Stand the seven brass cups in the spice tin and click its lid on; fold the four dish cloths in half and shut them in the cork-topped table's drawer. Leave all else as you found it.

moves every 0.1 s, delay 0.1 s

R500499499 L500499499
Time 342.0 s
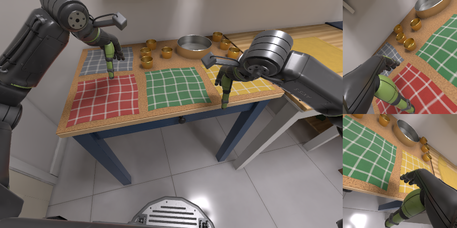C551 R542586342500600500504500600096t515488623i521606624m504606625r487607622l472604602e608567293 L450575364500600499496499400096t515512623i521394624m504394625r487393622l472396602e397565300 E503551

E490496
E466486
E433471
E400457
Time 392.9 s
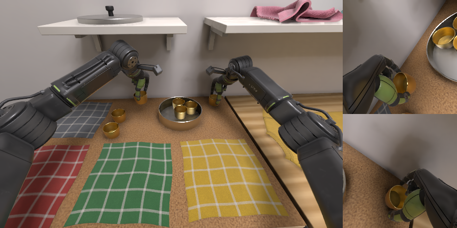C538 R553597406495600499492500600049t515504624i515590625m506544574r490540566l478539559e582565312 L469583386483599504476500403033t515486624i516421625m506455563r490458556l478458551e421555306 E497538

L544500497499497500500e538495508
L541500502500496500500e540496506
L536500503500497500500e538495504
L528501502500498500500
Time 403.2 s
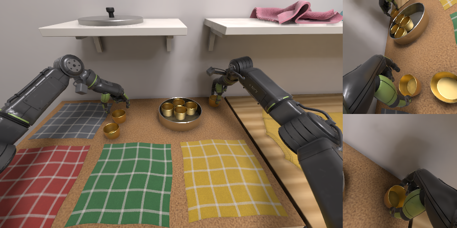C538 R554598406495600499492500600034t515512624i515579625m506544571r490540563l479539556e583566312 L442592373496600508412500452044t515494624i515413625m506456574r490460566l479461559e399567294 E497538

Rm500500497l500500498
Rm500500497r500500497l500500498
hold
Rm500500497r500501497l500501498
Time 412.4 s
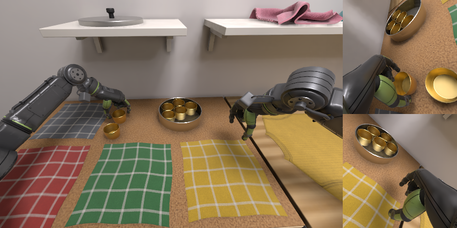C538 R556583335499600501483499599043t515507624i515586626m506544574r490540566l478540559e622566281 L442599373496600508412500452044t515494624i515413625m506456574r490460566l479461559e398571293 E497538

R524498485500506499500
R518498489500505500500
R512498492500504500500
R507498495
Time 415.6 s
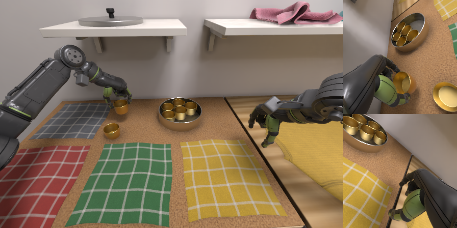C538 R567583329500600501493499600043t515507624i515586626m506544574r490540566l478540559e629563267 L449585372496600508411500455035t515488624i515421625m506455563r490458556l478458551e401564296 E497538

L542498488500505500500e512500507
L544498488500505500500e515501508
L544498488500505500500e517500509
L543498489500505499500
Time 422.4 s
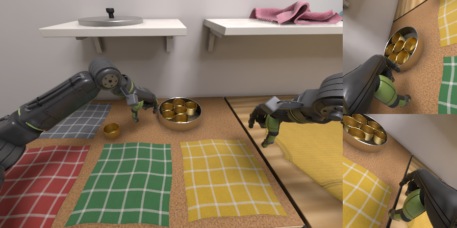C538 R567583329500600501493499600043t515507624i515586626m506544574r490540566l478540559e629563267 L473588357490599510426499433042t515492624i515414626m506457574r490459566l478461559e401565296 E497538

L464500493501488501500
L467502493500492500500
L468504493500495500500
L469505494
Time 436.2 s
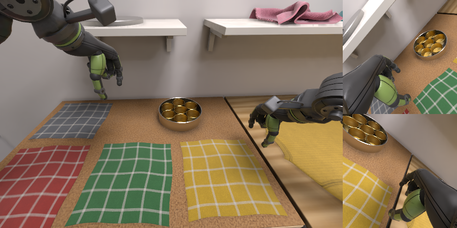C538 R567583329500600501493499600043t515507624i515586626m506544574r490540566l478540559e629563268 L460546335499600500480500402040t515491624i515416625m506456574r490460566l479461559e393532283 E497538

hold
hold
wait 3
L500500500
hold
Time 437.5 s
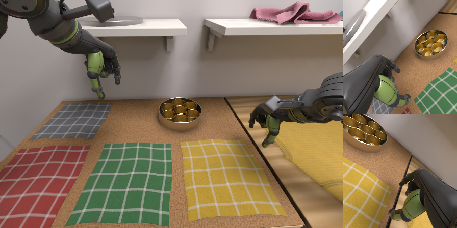C538 R567583329500600501494499600043t515507624i515586626m506544574r490540566l478540559e629562268 L460546335499600500480500402040t515491624i515416625m506456574r490460566l479461559e393531283 E497538

R499479499e499481502 L499479499e500481500
R500474499e499479503 L499474499e501478500
R500474499e499479503 L500475499e501478500
R499478499e499480501 L500479499e500480500
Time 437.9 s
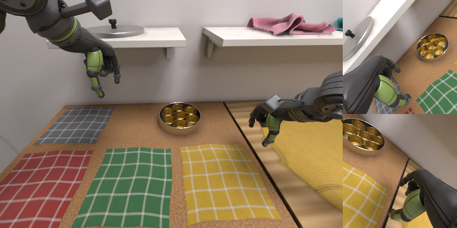C538 R567581329500600501494499600043t515507624i515586626m506544574r490540566l478540559e629562268 L460545335499600500480500402040t515491624i515416625m506456574r490460566l479461559e393530283 E497538

R499481500e500480501 L499481499e499481500
R499480500e500479500 L499479499e499480500
R500478499e500478500 L499478499e500479500
R500477498e500479501 L500478499e500479500
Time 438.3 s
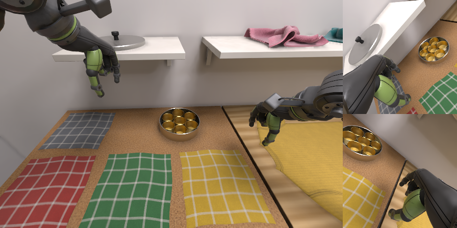C538 R567581329500600501493499600043t515507624i515586626m506544574r490540566l478540559e629562268 L460545335499600500480500402040t515491624i515416625m506456574r490460566l479461559e393530283 E497538

R499479499e500480501 L500479498e500480500
R499480499e500480501 L499480498e500480500
R499479499e500480501 L499479499e500480500
R500479499e500480500 L499480499e500480500
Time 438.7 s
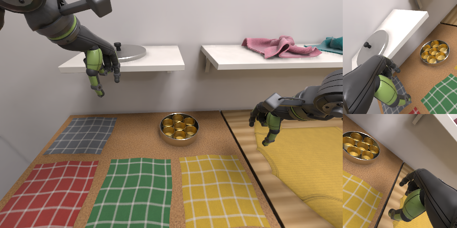C538 R567581329500600501493499600043t515507624i515586626m506544574r490540566l478540559e629563268 L460545335499600500480500402040t515491624i515416625m506456574r490460566l479461559e393531283 E497538

R500479499e500480500 L500479498e500480500
R500479498e500480500 L499479498e500481500
R499480498e500481501 L499480499e500482500
R499481499e499482501 L499482499e500483500
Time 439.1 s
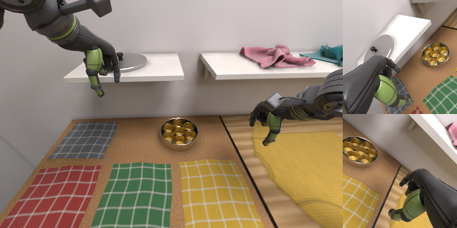C538 R567581329500600501494499600043t515507624i515586626m506544574r490540566l478540559e629562268 L460544335499600500480500402040t515491624i515416625m506456574r490460566l479461559e393530283 E497538

R499481499e500482501 L499482499e500482500
R499481499e500482501 L499481499e500482500
R499483499e500483500 L499482499e499483500
R500482499e500482500 L500482498e499483501
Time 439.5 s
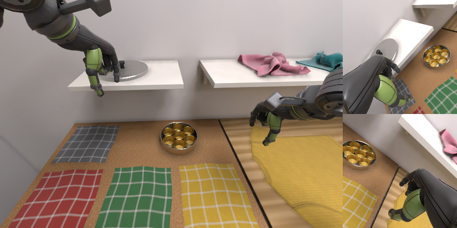C538 R567581329500600501494499600043t515507624i515586626m506544574r490540566l478540559e629562268 L460544335499600500480500402040t515491624i515416625m506456574r490460566l479461559e393530283 E497538

R500484499e501480498 L500484498e498482500
R499489498e501484498 L499489499e498486500
R499494498e499491500 L499495499
hold
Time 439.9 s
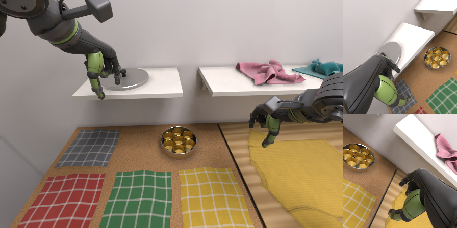C538 R567583329500600501493499600043t515507624i515586626m506544574r490540566l478540559e629563267 L460547335499600500480500402040t515491624i515416625m506456574r490460566l479461559e392532283 E497538

hold
hold
hold
hold
Lt500501501i501498501m500500503
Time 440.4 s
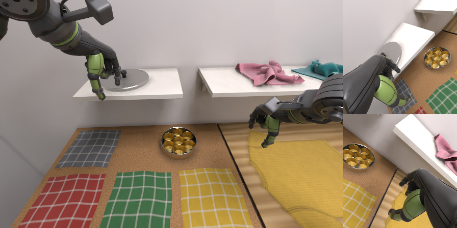C538 R567583329500600501494499600043t515507624i515586626m506544574r490540566l478540559e629563267 L460547335499600500480500402040t515491624i515416625m506456574r490460566l479461559e392532283 E497538

Lt500507501i503491501m499497518
Lt500515500i505486500m498481539
Lt500518499i506486500m499449546
Lt500515498i506487498m501447532
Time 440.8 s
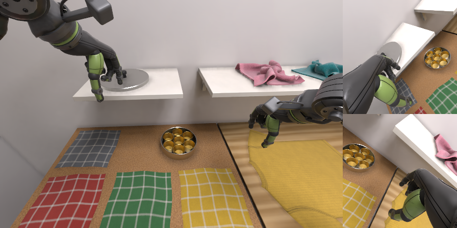C538 R567583329500600501494499600043t515507624i515586626m506544574r490540566l478540559e629563267 L460547335499600500480500402069t515504625i520402626m504438614r490460566l479461559e392532283 E497538

Lm502457511
Lm501479500
hold
Lt500497501i500504501m500504500
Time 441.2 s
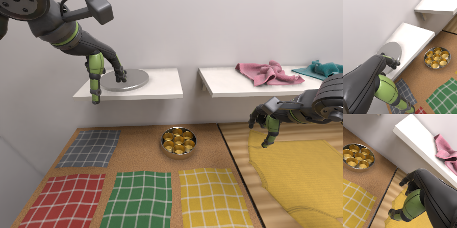C538 R567583329500600501494499600043t515507624i515586626m506544574r490540566l478540559e629563267 L460547335499600500480500402096t515512623i524394624m506394625r490460566l479461559e392532283 E497538

L498498503t500485501i500515501m500512500
L497499509t500484501m500512500
L496499519t500487500i500511500m500512500
L495499528t500489500i500511500m500512500
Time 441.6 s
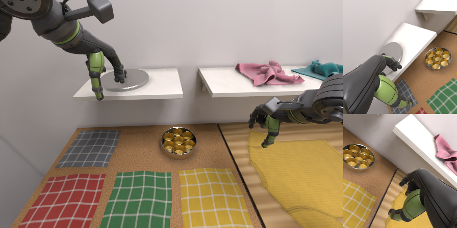C538 R567583329500600501493499600043t515507624i515586626m506544574r490540566l478540559e629563267 L459547339499600500480500402073t515497624i523409625m506407625r490460566l479461559e393533284 E497538

L494499536t500493500i500511500m500512500
L493499541t500493500i500504500m500505500
L493498544t500495500i500504500m500505500
L493498544501499499500t500496500e519499514
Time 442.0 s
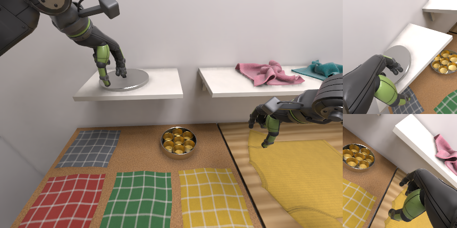C538 R567583329500600501493499600043t515507624i515586626m506544574r490540566l478540559e629563267 L456547356499600499480499402055t515488624i523418626m506418625r490460566l479461559e399534290 E497538

L493498543e520497513
L493498541
L494499538
L494501534
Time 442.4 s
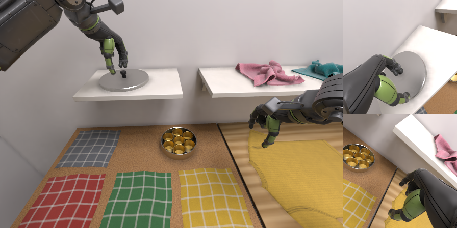C538 R567583329500600501493499600043t515507624i515586626m506544574r490540566l478540559e629563267 L453547374500600499481499402050t515486624i523421626m506420625r490460566l479461559e409533296 E497538

L495502529
L496502525
L496502518
L497502512
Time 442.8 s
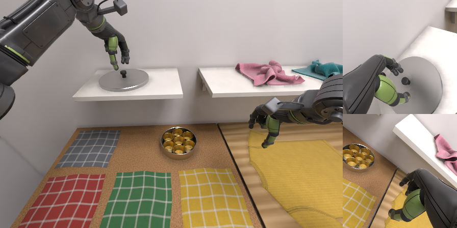C538 R567583329500600501493499600043t515507624i515586626m506544574r490540566l478540559e629563267 L452548386500600499481499402050t515486624i523421626m506420625r490460566l479461559e418533300 E497538

L497501505
hold
hold
hold
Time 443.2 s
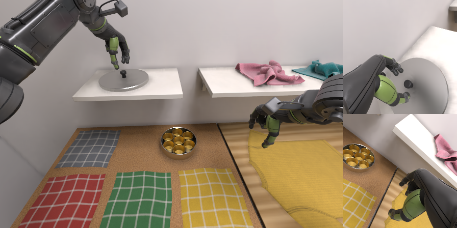C538 R567583329500600501493499600043t515507624i515586626m506544574r490540566l478540559e629563267 L451549387500600500481500402050t515486624i523421626m506420625r490460566l479461559e419533301 E497538

L500499499
hold
L499500499t500496500i500505500m500505500
L499503499
L499506500t500496500
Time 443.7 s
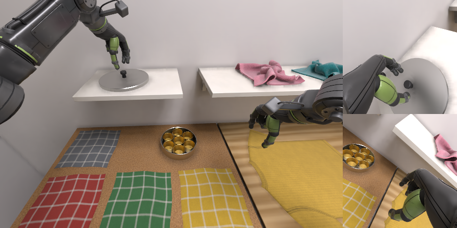C538 R567583329500600501493499600043t515507624i515586626m506544574r490540566l478540559e629563267 L451549388500600500481500402046t515484624i523423626m506423625r490460566l479461559e419533301 E497538

L499509500500501500500
L499510500
L499510499t500497500i500502500m500502500
L499509499t500499500i501500500m501500500
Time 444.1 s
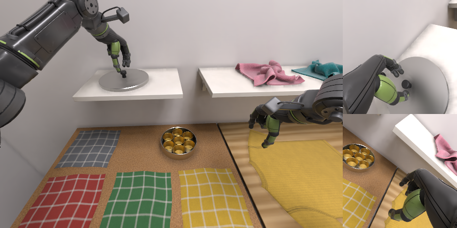C538 R567583329500600501493499600043t515507624i515586626m506544574r490540566l478540559e629563267 L451553388500600500480500402041t515482624i523426626m506425625r490460566l479461559e418535301 E497538

L499508498
L498505498i500499500m500499500
hold
hold
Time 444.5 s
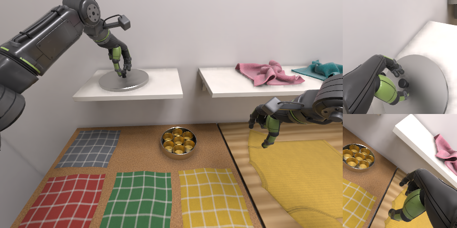C538 R567583329500600501493499600043t515507624i515586626m506544574r490540566l478540559e629563267 L451557388500600500480500402040t515481624i524426626m507426625r490460566l479461559e417538301 E497538

L500499499
hold
Lt500495500i500506500m500505500
hold
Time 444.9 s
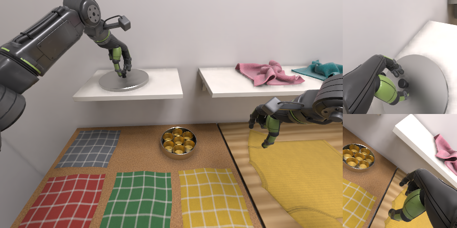C538 R567583329500600501493499600043t515507624i515586626m506544574r490540566l478540559e629563267 L451557388500600500480500402038t515480624i524427626m506426625r490460566l479461559e417538301 E497538

Lt500495500i500506500m500505500
Lt500496500i500506500m500505500
Lt500496500i500506500m500505500
Lt500496500i500506500m500505500
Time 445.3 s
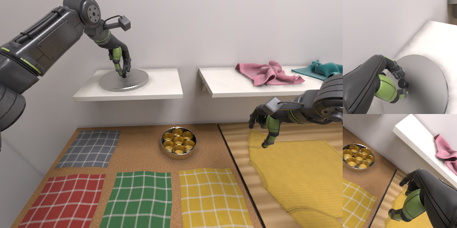C538 R567583329500600501493499600043t515507624i515586626m506544574r490540566l478540559e629563267 L452557388500600500480500402026t515475624i524434626m506432625r490460566l479461559e417538301 E497538

Lt500495500i500506500m500505500
Lt500501500i500506500m500505500
Li500506500m500505500
Lt500502500i500501499m500505500
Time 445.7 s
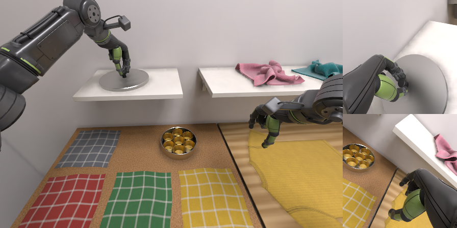C538 R567583329500600501493499600043t515507624i515586626m506544574r490540566l478540559e629563267 L452557388500600500480500402018t515474625i524441626m506439625r490460566l479461559e417538301 E497538

Lm500505500
Lt500494499i499504499m500501499
Lt502480495i498511497m500507496r500499498l500500498
Lt503469489i497517494m499512493r500500497
